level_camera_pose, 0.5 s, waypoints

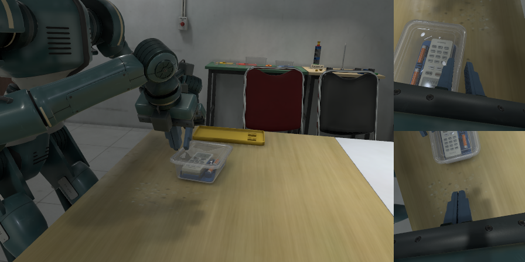R -36 231 738, 16 85 51, 96 0 -29, 0. L -31 308 954, -7 70 -71, -94 19 28, 20. Base. Camera 1123, 1 27 96, 100 -4 0
R491558434516585551596500471000 L492577488493570429406519528020 B500500500

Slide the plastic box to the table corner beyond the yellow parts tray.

R491558434516585551596500471005 L492578489492570429406518529009
